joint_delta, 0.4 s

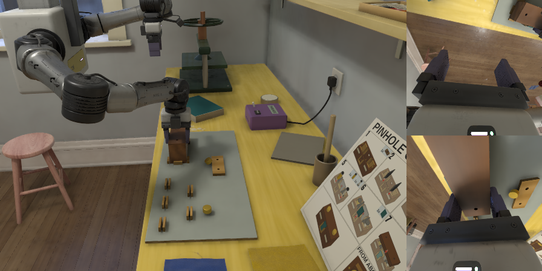R joints 81 58 -97 112 80 -78 -31, 464 -290 84, -1 0 -100, 100 -5 -1, 57. L joints 99 17 -79 111 103 -99 97, 395 -10 321, 0 0 -100, 0 -100 0, 94. Torso joints 293. Base. Camera 507 -1302 607, 4 89 -46, 100 -6 -3

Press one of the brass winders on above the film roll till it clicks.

R499500499499499501500511 B500500500
